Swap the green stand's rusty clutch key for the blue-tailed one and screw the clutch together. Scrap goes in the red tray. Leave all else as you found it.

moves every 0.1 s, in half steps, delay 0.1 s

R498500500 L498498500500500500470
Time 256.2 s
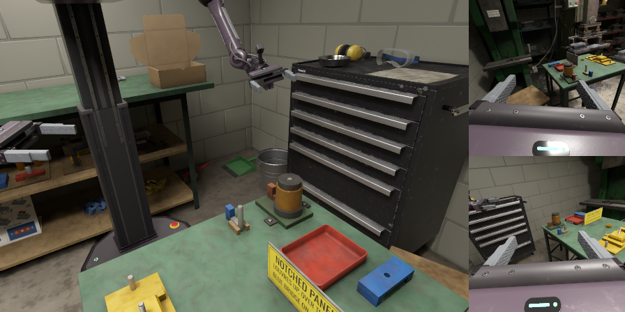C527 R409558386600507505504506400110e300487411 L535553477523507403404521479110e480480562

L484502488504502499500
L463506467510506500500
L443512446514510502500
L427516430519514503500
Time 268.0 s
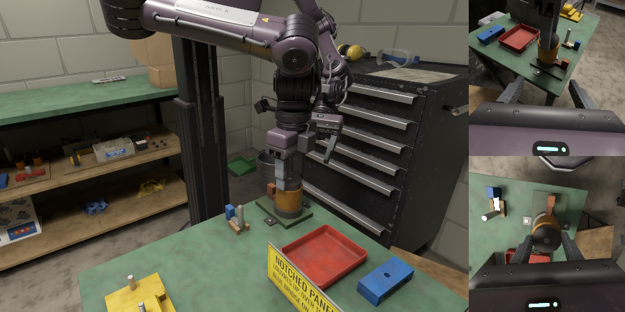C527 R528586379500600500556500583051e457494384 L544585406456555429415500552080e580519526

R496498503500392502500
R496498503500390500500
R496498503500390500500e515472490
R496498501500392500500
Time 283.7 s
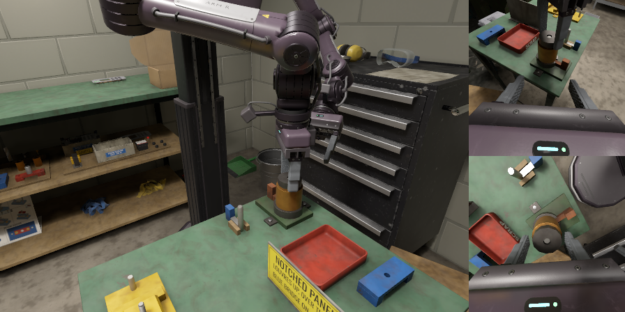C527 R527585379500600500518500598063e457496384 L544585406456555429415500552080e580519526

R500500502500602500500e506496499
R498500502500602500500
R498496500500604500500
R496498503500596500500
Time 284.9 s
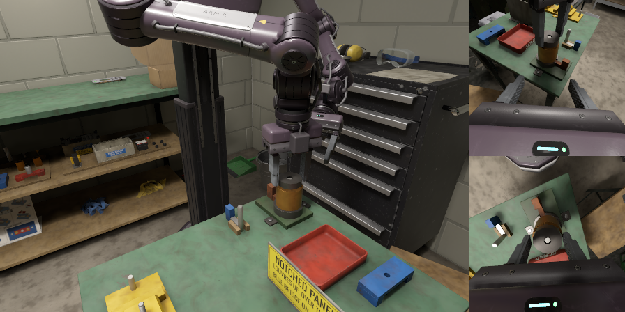C527 R528585379500600500597500524051e456499386 L544585406456555429415500552080e580519526

R496498501500500500490
R496498501500500500490
R496498501500500500490
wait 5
R496498501500456500500e505484491
R496498501500412500500e511462480
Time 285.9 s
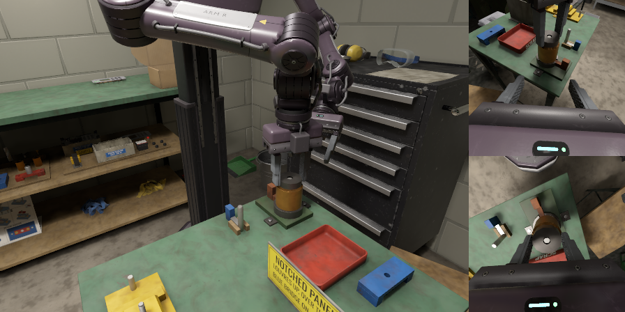C527 R528585379500600500593500536051e456498385 L544585406456555429415500552080e580519526

R496498501500396500500
R496498501500396500500
R496498501500396500500e510472488
R496498501500396500500
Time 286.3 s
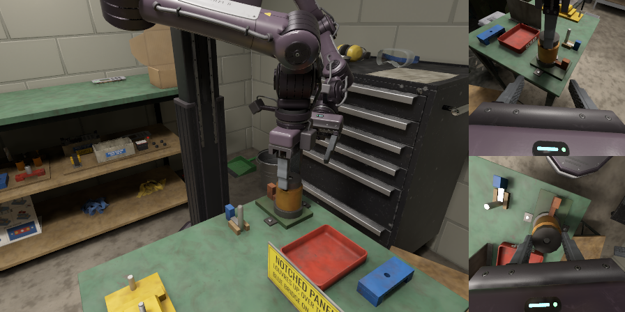C527 R528585379500600500541500591051e458491382 L544585406456555429415500552080e580519526

R496498501500396500500
R496498501500396500500
R496498501500396500500
R496498501500396500500e519474493
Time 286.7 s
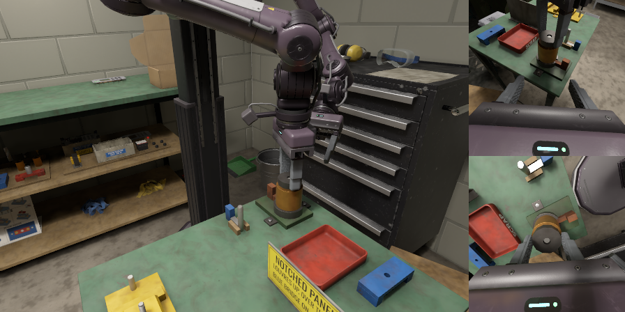C527 R528585379500600500464500593051e459486380 L544585406456555429415500552080e580519526

R496498501500396500500
R496498503500396500500
R496498503500396500500
R496498503500394500500
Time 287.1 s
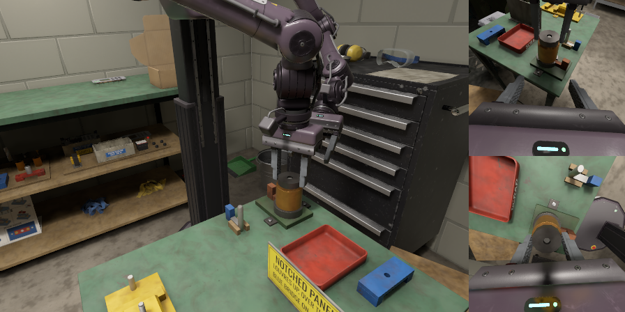C527 R528585379500600500409500541051e462480379 L544585406456555429415500552080e580519526

R496498503500396500500
R496498503500396500500
R496498503500396500500
R494498503500396500500
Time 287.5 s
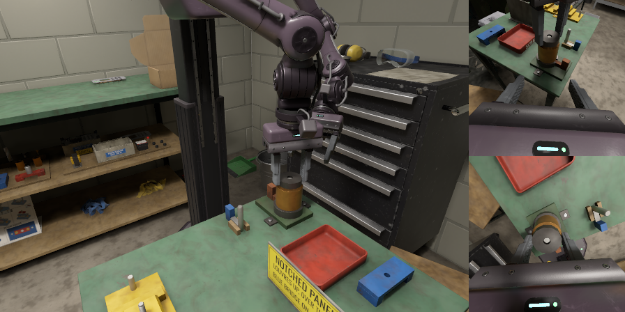C527 R528585379500600500407500464051e465475378 L544585406456555429415500552080e580519526

R494498503500396500500
R494498503500396500500
R494498503500396500500
R494498501500394500500e525468504
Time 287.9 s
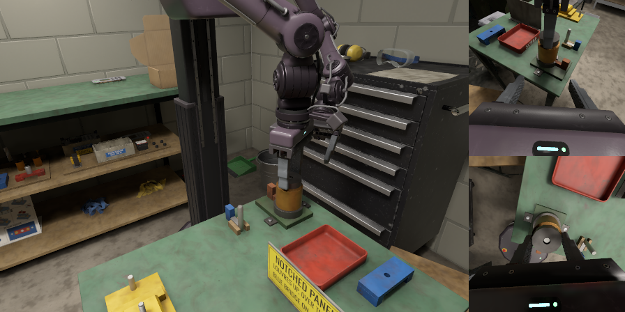C527 R528584379500600500459500409051e468469378 L544585406456555429415500552080e580519526

R494498501500394500500
R494498501500396500500e509490503
R494498501500396500500e504502501
R494498501500396500500e504502501
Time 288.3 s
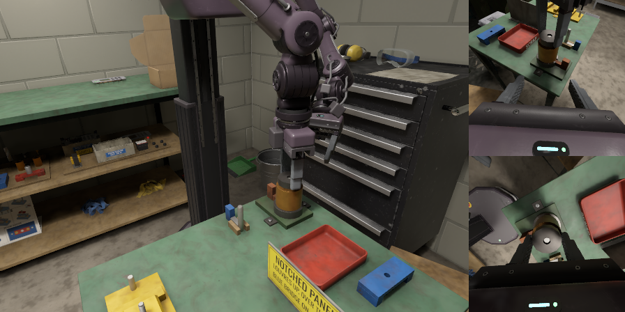C527 R528584379500600500536500407051e471466379 L544585406456555429415500552080e580518526

R494498501500396500500e504502501
R494498501500398500500
R494498501498396500500
R494498501498396500500
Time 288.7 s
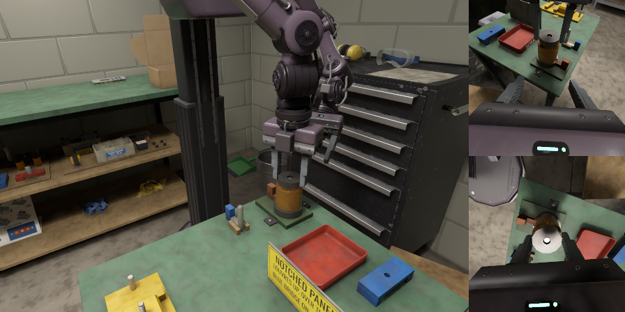C527 R528584379500600500591500459051e473463379 L544585406456555429415500552080e580519526

R496498501500396500500
R496498501500402500512e539462518
R496498501500438500500
hold
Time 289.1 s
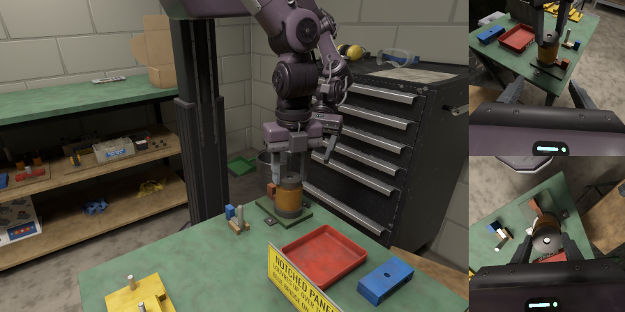C527 R528584379500600500597500523051e479456382 L544585406456555429415500552080e580519526

hold
hold
R498498500
hold
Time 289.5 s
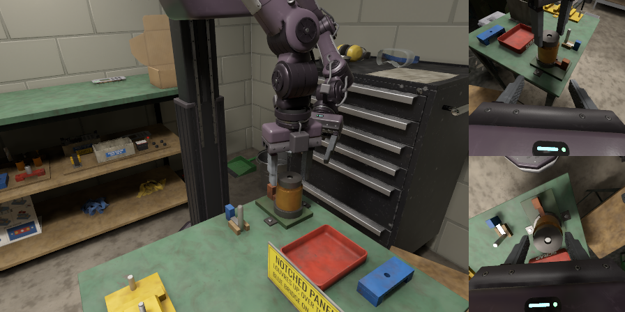C527 R527584379500600500597500524063e479456382 L544585406456555429415500552080e580519526

hold
R498500502500542500500
R498500502500586500500
R496498501500602500500e469540484
R498498500498604500500
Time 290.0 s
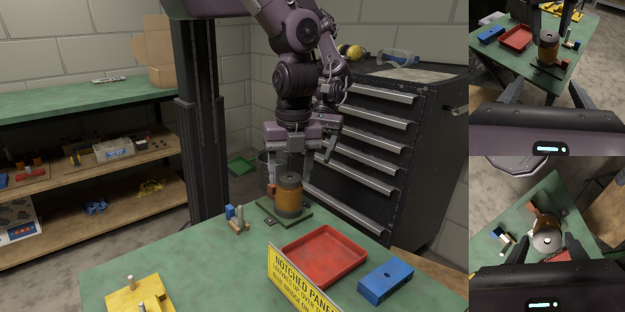C527 R528584379500600500599500483063e475461380 L544585406456555429415500552080e580519526

R496500501498604500500
R498500500500602500500
R498498500500602500500
R498498502500604500500
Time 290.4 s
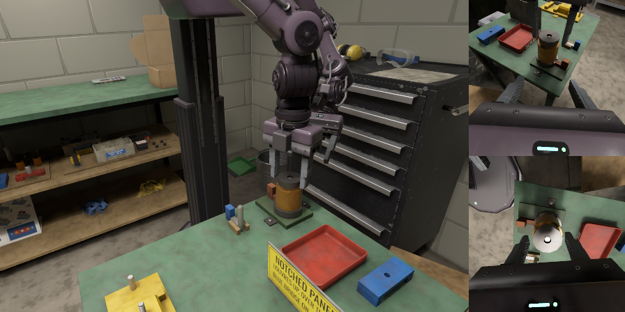C527 R527584379500600500557500418063e469468378 L544585406456555429415500552080e580518526

R498500502500604500500
R498500500500602500500
R498498502498602500500
R498498502498604500500
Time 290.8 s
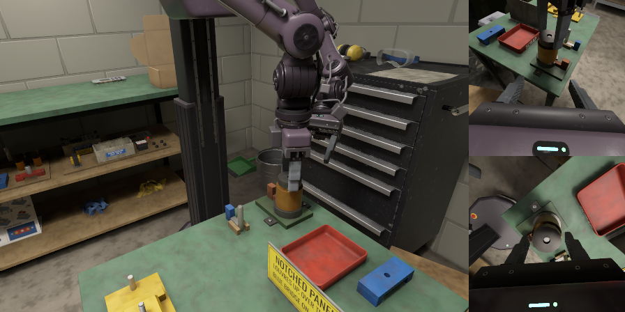C527 R527584379500600500483500402063e465475378 L544585406456555429415500552080e580518526

R498498502500604500500
R498500500500602500500
R498500500500602500500
R498498502500602500500e492516503
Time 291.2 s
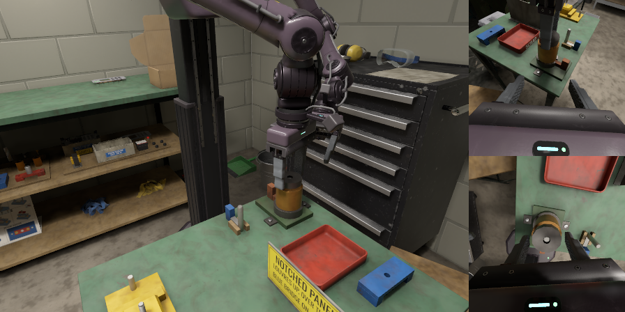C527 R528584379500600500418500443063e462481379 L544585406456555429415500552080e580518526

R498498502498604500500
R498498502498604500500
R498500502500604500500
R498500500500602500500
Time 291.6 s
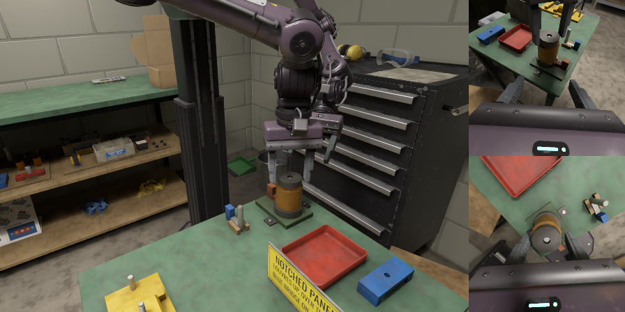C527 R528584379500600500402500518063e460486380 L544585406456555429415500552080e580519526

R498498500500602500500e499520508
R498498502500604500500
R498498502500604500500
R498500502500602500500
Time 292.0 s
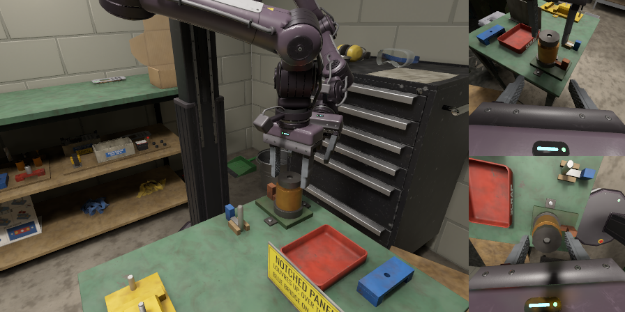C527 R528584379500600500443500582063e458491382 L544585406456555429415500552080e580519526

R498500502500602500500
R498498502500604500500
R498498502500604500500e503508506
R498498502500602500500e508492497
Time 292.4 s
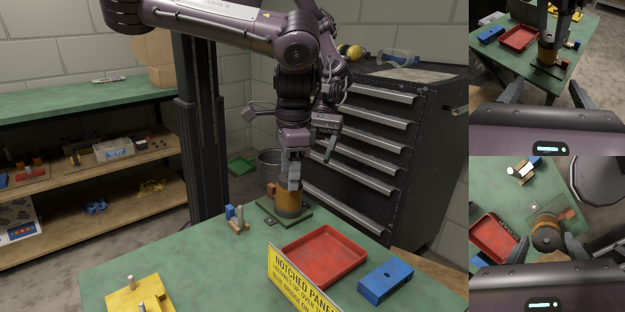C527 R528584379500600500518500598063e457495384 L544585406456555429415500552080e580519526

R500498500498602500500
R500498500500604500500e506498499
R498500502500604500500
R498498500500596500500
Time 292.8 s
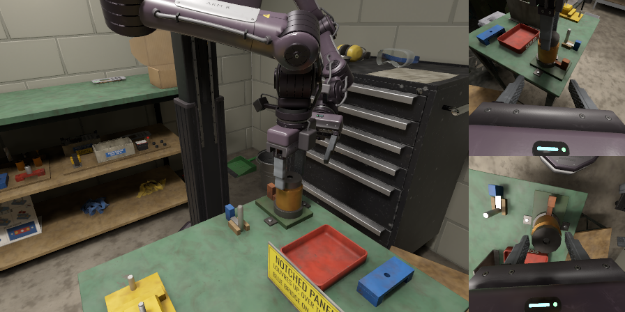C527 R528584379500600500582500557063e457495384 L544585406456555429415500552080e580519526

R496500503500560500500
hold
hold
R498498502500500500460
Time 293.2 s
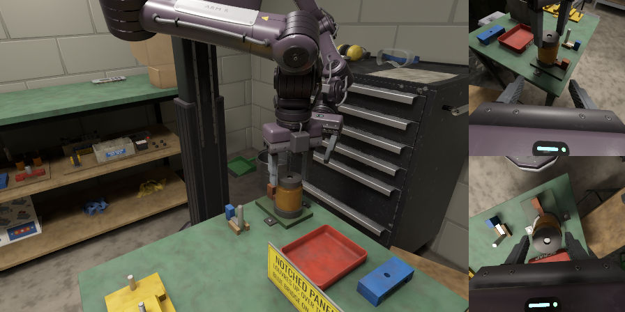C527 R528584379500600500597500524063e457497385 L544585406456555429415500552080e580519526

R498498502500500500460
R498498502500500500460
R498498500500500500460
R498498500500500500490
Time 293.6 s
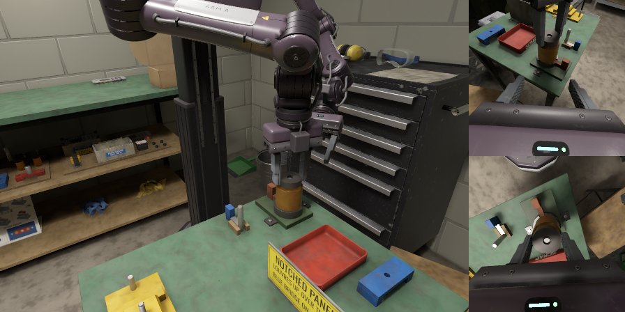C527 R528584380500600500597500524051e457497385 L544585406456555429415500552080e580519526

R498498500500500500490
R498498500500500500490
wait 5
R498498500500454498500e507486493
R498498500500408498500
R498498500500394500500
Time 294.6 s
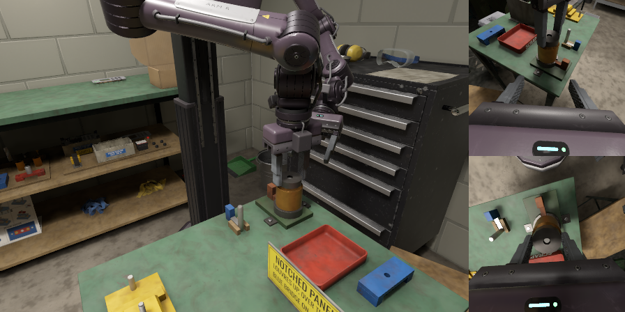C527 R528584380500600500584500555051e457494384 L544585406456555429415500552080e580519526

R498498502500394500500
R500498502500392500500e513474490
R500498502500392500500
R500498502500392500500
